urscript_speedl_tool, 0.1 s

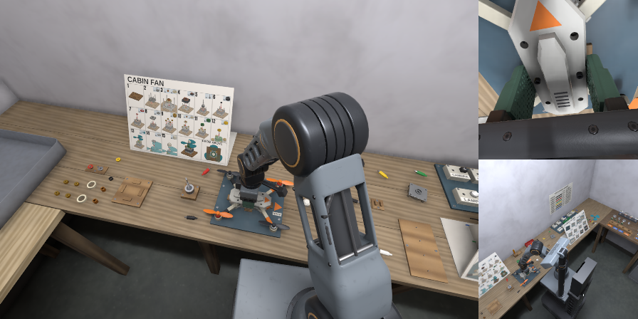R 37 699 387, 0 100 0, -20 0 -98, 57. Base. Head 8 52. Camera 748, 0 79 62, 100 0 0

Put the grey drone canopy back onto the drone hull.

speedl(in_tool([0.000, -0.001, 0.033, 0.00, 0.00, 0.00]), a=5)
rq_move(127)
set_base([0.000, 0.000, 0.00])
set_head([0.00, 0.00])
